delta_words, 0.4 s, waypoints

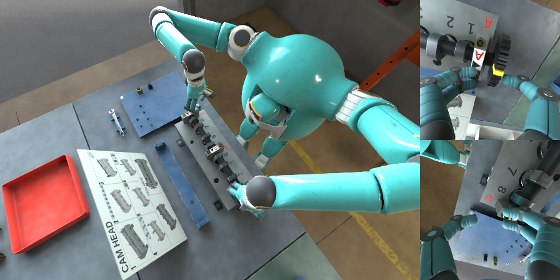R -55 674 468, 0 100 0, -51 0 -86, 39, tips 0 -29 130, 12 27 130, -12 28 130. L 110 673 68, -1 100 0, 71 1 -71, 39, tips 0 29 129, 12 -28 130, -12 -28 130. Base. Camera 822, -1 91 41, 100 1 0

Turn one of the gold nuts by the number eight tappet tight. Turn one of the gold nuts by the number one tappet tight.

R right 8 down 1 near 7 cw 21 open 1t500500500i500500501m500501501 L left 4 down 3 near 2 cw 11 open 1i500500500m500499500 B500500500
